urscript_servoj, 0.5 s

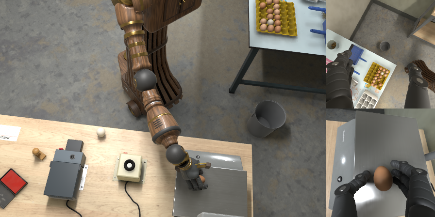R joints 55 18 39 36 -70 21, 815 -368 1010, 50 30 -81, 73 -65 21, 50, tips 0 -34 145, 23 32 147, 0 34 147, -23 33 147. L joints 25 99 74 -77 93 -124, 456 696 1381, 43 -7 -90, -32 -94 -8, 126, tips 0 76 145, 23 -74 147, 0 -74 147, -23 -74 147. Torso joints 859. Camera 897 -723 2321, -31 29 -91, 59 80 6
servoj([0.9559, 0.3176, 0.6808, 0.6354, -1.2235, 0.3625]) # right
rq_move(154) # right
set_thumb([0.000, -0.034, 0.145]) # right
set_index([0.023, 0.032, 0.147]) # right
set_middle([0.000, 0.034, 0.147]) # right
set_ring([-0.023, 0.033, 0.147]) # right
servoj([0.4411, 1.7323, 1.2940, -1.3464, 1.6297, -2.1676]) # left
rq_move(0) # left
set_thumb([0.000, 0.076, 0.145]) # left
set_index([0.023, -0.074, 0.147]) # left
set_middle([0.000, -0.074, 0.147]) # left
set_ring([-0.023, -0.074, 0.147]) # left
set_torso([0.859])

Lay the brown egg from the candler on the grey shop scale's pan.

servoj([0.9575, 0.3138, 0.6775, 0.6337, -1.2223, 0.3598]) # right
rq_move(149) # right
set_thumb([0.000, -0.036, 0.145]) # right
set_index([0.023, 0.034, 0.146]) # right
set_ring([-0.023, 0.034, 0.147]) # right
servoj([0.4653, 1.7183, 1.2937, -1.3679, 1.6486, -2.1641]) # left
